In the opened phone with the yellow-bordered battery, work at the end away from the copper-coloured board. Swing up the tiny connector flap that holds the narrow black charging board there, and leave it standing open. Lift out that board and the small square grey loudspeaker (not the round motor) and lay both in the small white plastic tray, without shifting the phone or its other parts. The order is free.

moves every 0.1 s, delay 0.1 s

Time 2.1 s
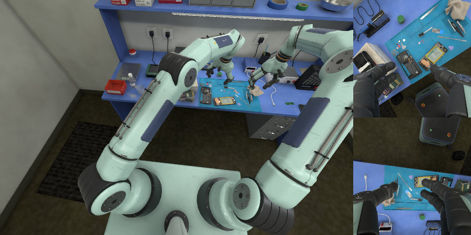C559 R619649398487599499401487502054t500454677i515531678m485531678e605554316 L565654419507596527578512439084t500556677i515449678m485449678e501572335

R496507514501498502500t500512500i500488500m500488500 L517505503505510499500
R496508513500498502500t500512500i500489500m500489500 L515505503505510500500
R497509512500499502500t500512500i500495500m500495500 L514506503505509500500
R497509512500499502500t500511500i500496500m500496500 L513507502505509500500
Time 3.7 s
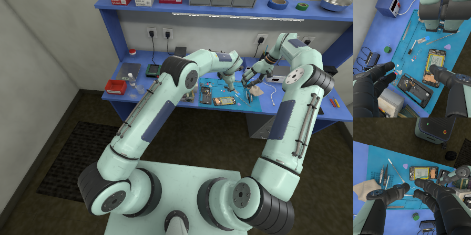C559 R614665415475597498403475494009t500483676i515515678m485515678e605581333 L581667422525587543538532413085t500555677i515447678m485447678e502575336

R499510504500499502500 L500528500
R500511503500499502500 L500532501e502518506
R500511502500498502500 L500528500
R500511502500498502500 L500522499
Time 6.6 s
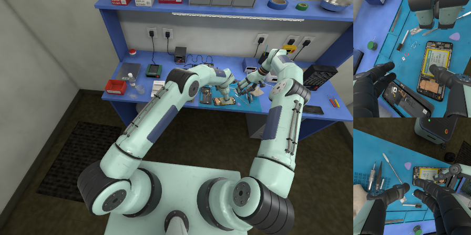C559 R614685417469595496405469490009t500483676i515515678m485515678e606600338 L581691423526587543537532413085t500555677i515447678m485447678e505589340

L500503500
L500502500
L500503500
L500503500
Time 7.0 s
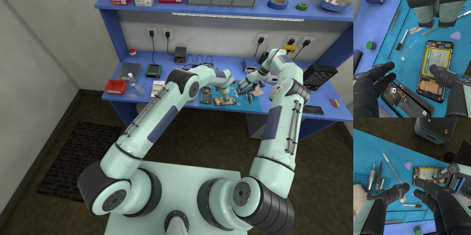C559 R614685417469595496405469490009t500483676i515515678m485515678e605600338 L582692423526587543537532413085t500555677i515447678m485447678e506590340

hold
L499503500
L499504500
L500500500
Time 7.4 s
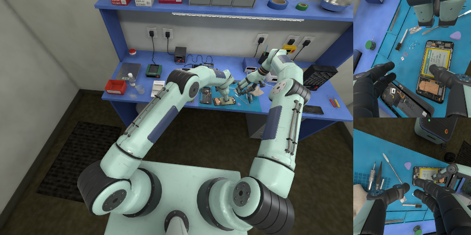C559 R614685417469595496405469490009t500483676i515515678m485515678e606600338 L582693423527586543537532413084t500554677i515447678m485447678e506590340

hold
hold
hold
hold
hold
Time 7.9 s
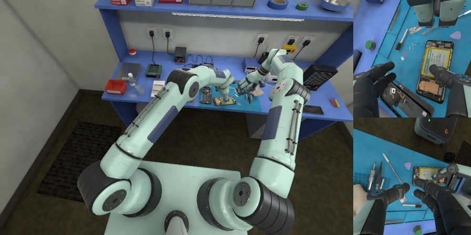C559 R614685417469595496405469490009t500483676i515515678m485515678e606600338 L582693423526587543537532413084t500554677i515447678m485447678e506590340

hold
L499501500501500501500
L499502500t500501500
hold
L499503500
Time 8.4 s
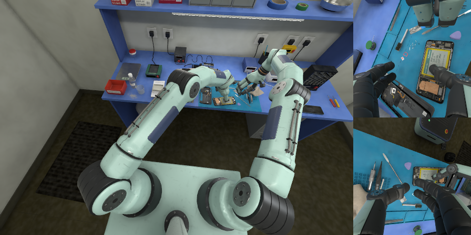C559 R614685417469595496405469490009t500483676i515515678m485515678e606600338 L582693423526586543537532413084t500554677i515447678m485447678e506590340

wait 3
L499503500
Lt500502500
hold
hold
R496510502500500504500
R492519504499501507500
R492522504499501508500
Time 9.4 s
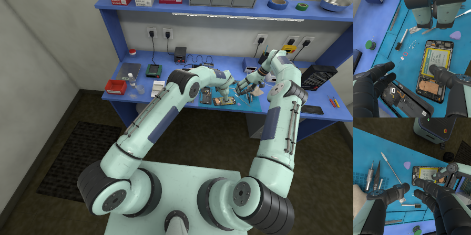C559 R613687418466594496407466490009t500483676i515515678m485515678e606603339 L582693423526586543537532413084t500554676i515447678m485447678e506590340

R493516503500500506500e486555506 L500504500t500503500
R495509501e489537504
R497504500500500501500 L499503500
Lt500503501
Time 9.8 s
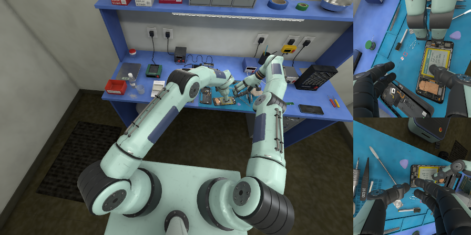C559 R610693419460591496409460490009t500483676i515515678m485515678e601623341 L582693422526587543537532413084t500554676i515447678m485447678e506590340

hold
hold
hold
R497502499500500501500e508483499 L500504500
R492503497500500502500 Lt500503500
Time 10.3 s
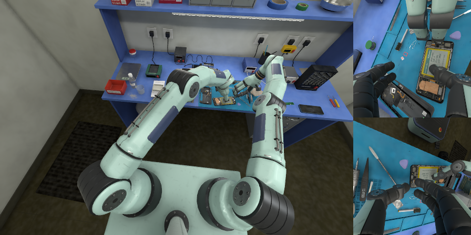C559 R610693419460591496409459491009t500483676i515515678m485515678e601623341 L582693423526587543537532413084t500554677i515447678m485447678e506590340

R489503496
R488503496500501502500 L500503500
R490503497
R495502499500500501500
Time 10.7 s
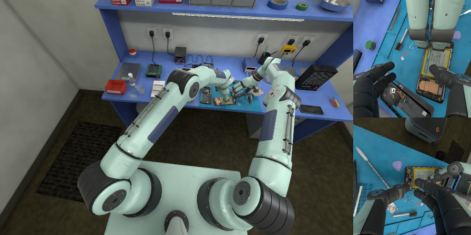C559 R605695417457590496410457491009t500483676i515515678m485515678e606611339 L582693423526587543537532413084t500554677i515447678m485447678e506590340

R498500500 Lt500503500
hold
hold
R500501500
R500503500
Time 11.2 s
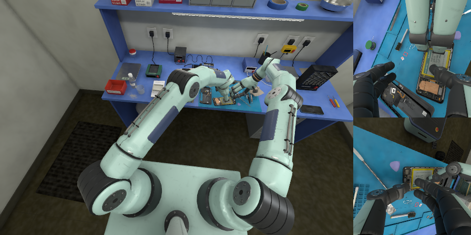C559 R604695417456590496411456491009t500483676i515515678m485515678e606609339 L582693423526587543537532413085t500554677i515447678m485447678e506590340

R500505500
R500505500
R500504500
R498503500
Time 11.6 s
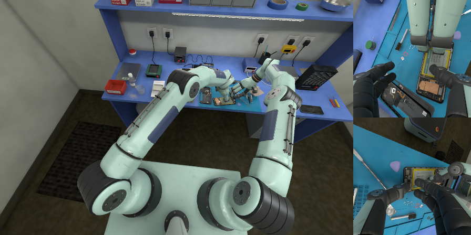C559 R604696417456590496411456491008t500484676i515515678m485515678e606610339 L582693423526587543537532413085t500554677i515447678m485447678e506590340

R496502500t500499501
R496501500
R496502500t500498502
R495502500
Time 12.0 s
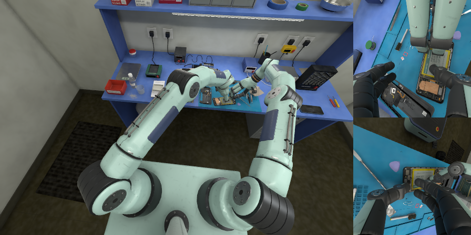C559 R604696417457590496410457491008t500484676i515515678m485515678e606609339 L582693423526587543537532413085t500554677i515447678m485447678e506590340

Rt500498501
R495503499
hold
L500504500
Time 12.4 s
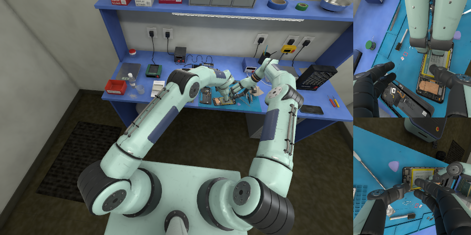C559 R603696417457590496410457491010t500483677i515515678m485515678e606608339 L581693423526587543537532413085t500554676i515447678m485447678e506590340

hold
L500503500
hold
Rt500501501
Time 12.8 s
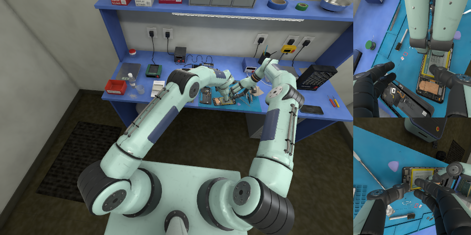C559 R603696417457590496410457491010t500483677i515515678m485515678e606608339 L581693423526587543537532413084t500554676i515447678m485447678e506590340

hold
Rt500501500
R496504500
Lt500504501
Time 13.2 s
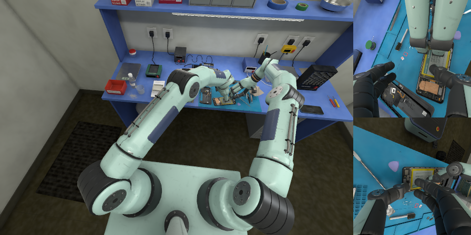C559 R603696417457590496410457491009t500483677i515515678m485515678e606608339 L581693423526587543537532413085t500554676i515447678m485447678e506590340

hold
Rt500501500
L500504500
hold
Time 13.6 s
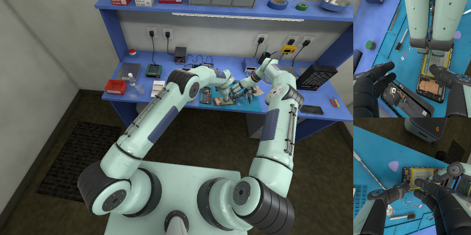C559 R603696417457590496410457491009t500483677i515515678m485515678e606608339 L581693423526587543537532413085t500555677i515447678m485447678e506590340

hold
L500503500t500504500
hold
Rt500502500 L500504500
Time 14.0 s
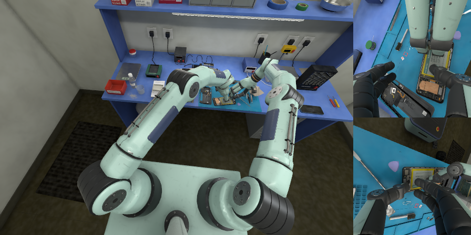C559 R603696417457590496410457491009t500483677i515515678m485515678e606608339 L581693423526587543537532413085t500555677i515447678m485447678e506590340

Lt500503499
R496503500
R496502500 L500503500
R496501500
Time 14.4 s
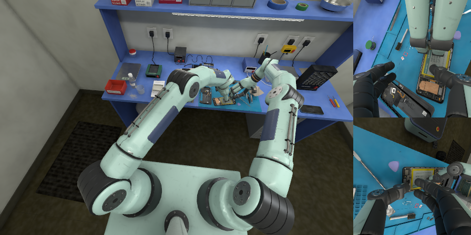C559 R603696417457590496410457491009t500483677i515515678m485515678e606608339 L581693423526587543537532413085t500555676i515447678m485447678e506590340

L500503500
R497500500
Rt500501499
R498500500 Lt500503501
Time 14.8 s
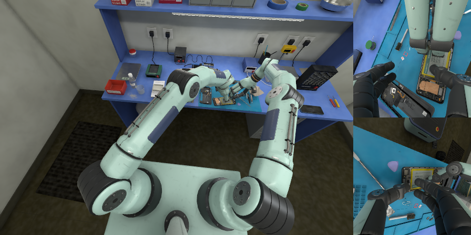C559 R603696417457590496410457491009t500483677i515515678m485515678e606608339 L581693423526587543537532413085t500555676i515447678m485447678e506590340

R498500500t500502499
hold
R498500500
Rt500503499
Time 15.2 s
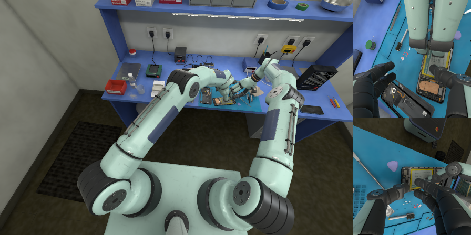C559 R603696417457590496410457491010t500483677i515515678m485515678e606608339 L582693423526587543537532413085t500555677i515447678m485447678e506590340

hold
Lt500503500
hold
Rt500504499
hold
R499499500
hold
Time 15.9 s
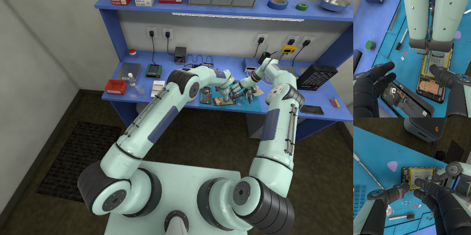C559 R603696417457590496410457491009t500483677i515515678m485515678e606608339 L581693423526587543537532413085t500555676i515447678m485447678e506590340

hold
hold
R498499500 Lt500502501
R498498500
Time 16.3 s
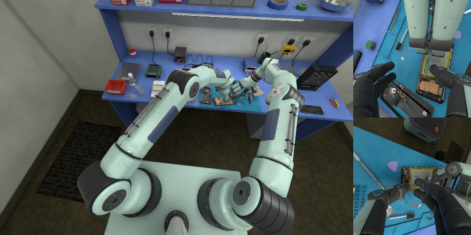C559 R603695417457590496410457491008t500484677i515515678m485515678e606608339 L581693423526587543537532413085t500555676i515447678m485447678e506590340

R498498500
R498498500
R498498500t500502499 Lt500503500
R498498500
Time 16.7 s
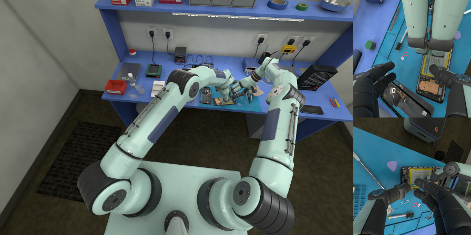C559 R602694417457590496410456491007t500485676i515515678m485515678e606607339 L582693423526587543537532413084t500554677i515447678m485447678e506590340

R498498500t500499500
R497499500t500498501
R497499500t500497501
R497499500
